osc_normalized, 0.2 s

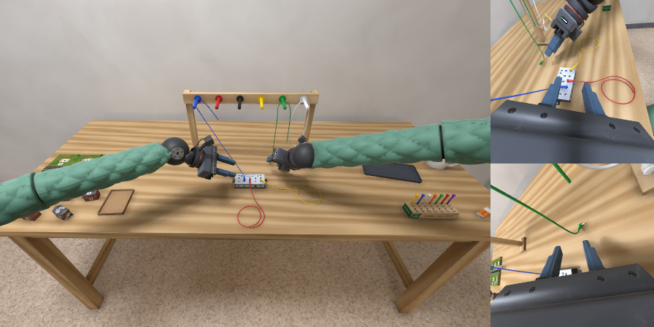R 896 37 68, 59 49 -64, 19 -86 -48, 40. L 753 181 126, 37 -77 -52, -92 -21 -34, 40. Camera 150 18 645, 77 15 -62, 19 -98 0

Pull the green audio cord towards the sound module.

[0.062, -0.042, -0.027, -0.026, -0.042, -0.100, 0.27, 0.000, 0.001, 0.000, 0.000, 0.000, 0.000, 0.28]
